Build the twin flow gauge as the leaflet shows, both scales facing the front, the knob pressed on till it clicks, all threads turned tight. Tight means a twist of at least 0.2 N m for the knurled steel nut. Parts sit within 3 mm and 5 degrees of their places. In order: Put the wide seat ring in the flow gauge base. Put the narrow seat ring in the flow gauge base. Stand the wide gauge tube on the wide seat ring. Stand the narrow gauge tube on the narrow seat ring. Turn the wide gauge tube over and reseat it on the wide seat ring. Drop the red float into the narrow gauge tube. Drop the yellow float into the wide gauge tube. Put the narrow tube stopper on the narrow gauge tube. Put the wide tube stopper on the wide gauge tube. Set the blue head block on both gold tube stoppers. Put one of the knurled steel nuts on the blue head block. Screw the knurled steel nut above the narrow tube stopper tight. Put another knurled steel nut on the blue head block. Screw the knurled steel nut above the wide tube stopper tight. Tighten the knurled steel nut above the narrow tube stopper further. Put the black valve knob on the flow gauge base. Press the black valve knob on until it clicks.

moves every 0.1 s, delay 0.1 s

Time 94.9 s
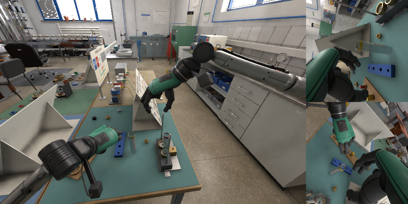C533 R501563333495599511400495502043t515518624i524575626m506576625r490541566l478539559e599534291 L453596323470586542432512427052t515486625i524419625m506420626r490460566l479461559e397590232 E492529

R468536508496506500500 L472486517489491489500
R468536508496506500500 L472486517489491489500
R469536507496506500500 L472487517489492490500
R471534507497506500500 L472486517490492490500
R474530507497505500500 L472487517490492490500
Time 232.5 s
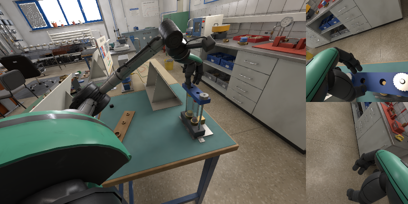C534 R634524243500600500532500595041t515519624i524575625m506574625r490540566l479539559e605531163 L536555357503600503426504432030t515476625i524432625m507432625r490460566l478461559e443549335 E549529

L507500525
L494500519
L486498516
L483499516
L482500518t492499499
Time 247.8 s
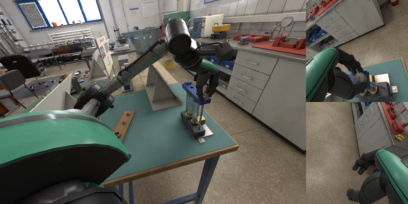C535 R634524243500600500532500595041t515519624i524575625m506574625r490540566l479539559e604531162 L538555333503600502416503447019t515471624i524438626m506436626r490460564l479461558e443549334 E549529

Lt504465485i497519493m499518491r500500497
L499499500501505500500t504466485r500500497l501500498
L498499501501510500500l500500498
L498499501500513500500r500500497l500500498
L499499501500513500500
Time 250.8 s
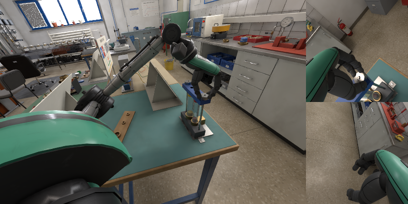C534 R634524243500600500532500595041t515519624i524575625m506574625r490540566l479539559e605531162 L538556334503600500402503519017t519470624i525439626m504438625r490457556l478458551e443552334 E549529

L501498502500514500500
L501498502500515500500t496466485i496519493m501516492
L502498502500515500500
L502498501500514500500
L502498501500514499500
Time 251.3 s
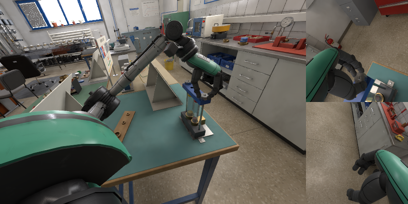C535 R634524243500600500532500595041t515519624i524575625m506574625r490540566l479539559e605531162 L538556334502600499410503543017t519471624i526439626m506438625r490457556l478458551e449554335 E549529

L501498500500515499500
L501498499500515500500t495466484m500515492
L501498499500511500500
L501498499500506500500
hold
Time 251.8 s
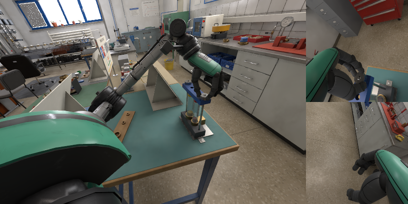C535 R634524243500600500532500595041t515519624i524575625m506574625r490540566l479539559e605531162 L538556333502600498420503560017t517471624i526440626m506437625r490457556l478458551e454554335 E549529

hold
hold
L502498501500505500500
L503498501500510500500
L504498501500512499500
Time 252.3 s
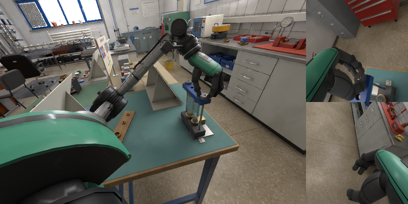C535 R634524243500600500532500595041t515519624i524575625m506574625r490540566l479539559e605531162 L538556334502600498425503566017t516471624i526440626m506437625r490457556l478458551e456554335 E549529

L504498501500512499500
L503498501501512500500
L504498500501513500500t496466485i494518492m499516493e511494501
L503498499500513500500e508491502
L503498499500512499500e506490502
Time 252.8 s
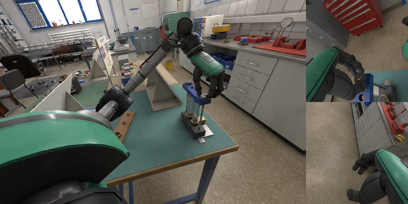C534 R635524243500600500532500595041t515519624i524575625m506574625r490540566l479539559e605531162 L539556334501600498441503581018t517471624i524439626m506437626r490457556l478458551e461553336 E549529

L503498500
hold
L503498500500501500500
hold
L502500500500500500500
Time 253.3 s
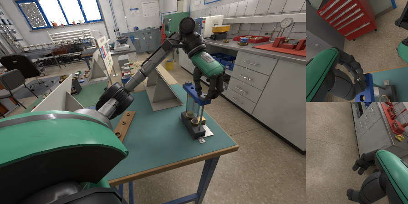C534 R635525244500600500532500595041t515519624i524575625m506574625r490540566l479539559e605531162 L538556334501600497446503584018t517471624i523439626m506437626r490457556l478458551e461552336 E549529

hold
Lt495466485i498518493m500517492
hold
L501500500500500500500
hold
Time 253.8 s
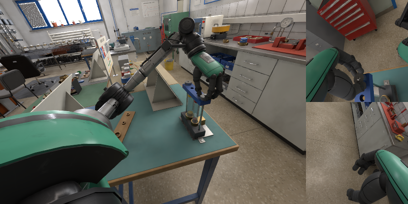C534 R635525244500600500532500595041t515519624i524575625m506574625r490540566l479539559e605531162 L538556334502600497445503584017t516471624i525441625m506437626r490457556l478458551e461552336 E549529

hold
hold
L500500500500500500500
hold
L501500500
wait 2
Lt496480494i497509497m500510496
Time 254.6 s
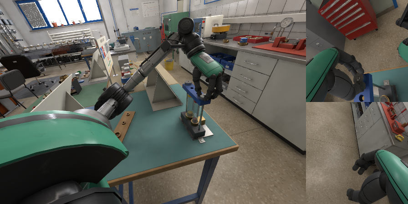C534 R635525244500600500532500595041t515519624i524575625m506574625r490540566l479539559e605531162 L538556334502600497445503583019t515472625i525440626m507436626r490457556l478458551e460552336 E549529

Lt500498500i500501500m500501500
Lt500501500i500499500m500499500
Lt500501500i500499500m500498500
Lt499501499i500498499
Lt499502499i500498499m500498499
Lt499506499i500490499m500493499r500501502l500501501
Lt499506500i500488500r500502506l501502505
